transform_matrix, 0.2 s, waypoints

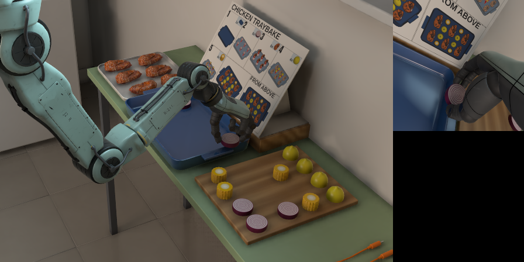R 640 248 928, 0 0 -100, 100 -1 0, 48, tips 20 22 148, 31 88 149, 8 90 150, -13 50 68. Base. Camera 110 -1057 1900, 26 79 -56, 96 -29 2
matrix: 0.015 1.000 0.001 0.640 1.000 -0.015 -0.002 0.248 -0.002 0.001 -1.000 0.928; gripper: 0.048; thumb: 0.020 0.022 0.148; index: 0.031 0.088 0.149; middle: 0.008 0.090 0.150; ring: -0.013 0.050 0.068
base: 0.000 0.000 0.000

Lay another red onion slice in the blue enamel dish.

matrix: 0.018 1.000 0.000 0.633 1.000 -0.018 0.001 0.300 0.001 0.000 -1.000 0.929; gripper: 0.034; thumb: 0.020 0.034 0.146; index: 0.031 0.083 0.149; middle: 0.008 0.083 0.148; ring: -0.013 0.052 0.067
